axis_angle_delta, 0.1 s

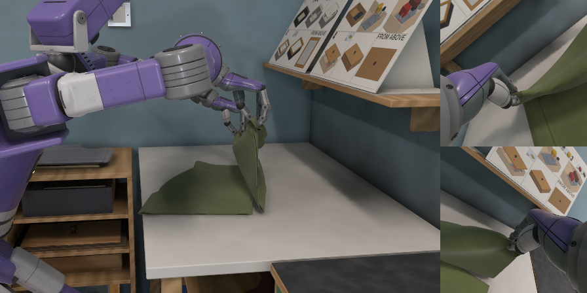R 575 20 230, 29 -3 -96, 95 -9 29, 0, tips 16 36 125, 22 51 126, 5 51 127, -12 47 122. L 598 417 115, 29 -3 -96, -95 10 -29, 0, tips 15 -35 125, 21 -50 126, 2 -50 127, -12 -47 122. Base. Camera 323 -1279 463, 12 97 -22, 99 -12 1

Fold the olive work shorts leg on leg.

right position: 1.0 1.8 0.0; rotation: 0.00 0.00 1.00 0.5; gripper: 0.1; thumb: 0.6 4.5 -2.7; index: -0.4 -2.9 -1.6; middle: 0.0 -1.6 -0.9; ring: 0.0 0.0 0.0
left position: 0.5 1.9 0.0; rotation: -0.07 0.19 0.98 0.8; thumb: 0.7 -4.5 -2.6; index: -0.4 2.8 -1.6; middle: 0.3 1.7 -1.0; ring: 0.0 0.0 0.0
base: -0.9 -1.0 -0.6
